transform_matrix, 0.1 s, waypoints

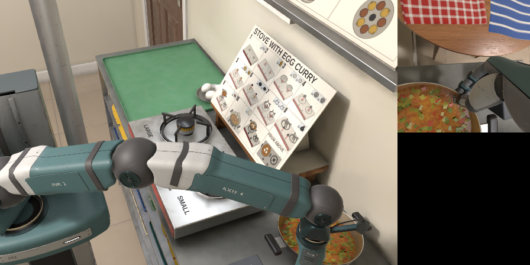R 416 600 83, -42 43 -80, 55 -58 -60, 0, tips 16 40 124, 21 53 125, 5 55 125. Base. Camera 791 168 887, -72 30 -63, 38 93 0
matrix: 0.721 0.551 -0.419 0.416 0.692 -0.579 0.430 0.600 -0.005 -0.601 -0.800 0.083; gripper: 0.000; thumb: 0.016 0.040 0.124; index: 0.021 0.053 0.125; middle: 0.005 0.055 0.125
base: 0.000 0.000 0.000

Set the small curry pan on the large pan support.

matrix: 0.729 0.547 -0.412 0.409 0.685 -0.582 0.439 0.581 0.000 -0.602 -0.799 0.123; thumb: 0.021 0.077 0.103; index: 0.019 0.028 0.110; middle: 0.005 0.040 0.117
base: 0.000 0.000 -0.001
